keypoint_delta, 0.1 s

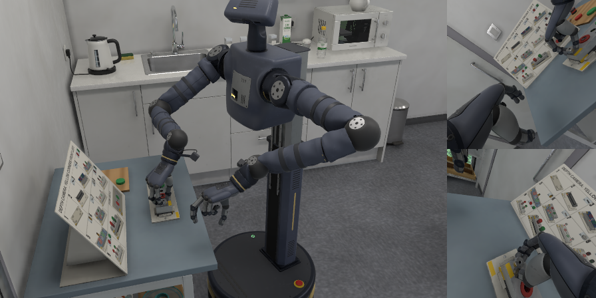R -229 831 1165, 0 100 -1, -65 0 -76, 15, tips 14 30 124, 23 60 125, 6 60 125, -10 43 56, -22 41 51. L -62 775 983, -25 94 -25, 95 29 13, 66, tips 15 -6 125, 24 -87 125, 7 -87 125, -10 -40 66, -21 -39 59. Base. Camera 897, -1 48 88, 100 2 0

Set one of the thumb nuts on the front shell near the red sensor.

R500501498495500485503500522t503517495i498490497m500494498r500500500l500500500 L500500499504502502496499500t500500500i500501500m500500500r500500500l500500500 B500500500
